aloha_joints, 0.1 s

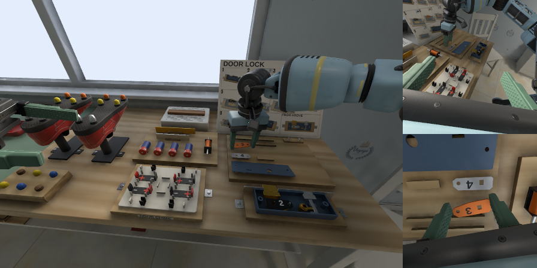R joints -33 146 62 80 -70 78 -133, 616 -246 51, 0 0 -100, 12 99 0, 63. L joints 86 39 -12 107 -63 83 -31, 495 168 250, 1 -96 -26, -100 -1 1, 110. Torso joints 262. Base. Camera 243 -19 398, 79 -18 -59, -22 -98 0
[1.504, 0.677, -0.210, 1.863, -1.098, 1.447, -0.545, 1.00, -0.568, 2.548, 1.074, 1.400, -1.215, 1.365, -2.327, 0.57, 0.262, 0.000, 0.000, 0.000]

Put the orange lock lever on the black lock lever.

[1.504, 0.678, -0.211, 1.864, -1.098, 1.447, -0.544, 1.00, -0.480, 2.485, 1.064, 1.545, -1.238, 1.350, -2.232, 0.48, 0.262, 0.000, 0.000, 0.000]
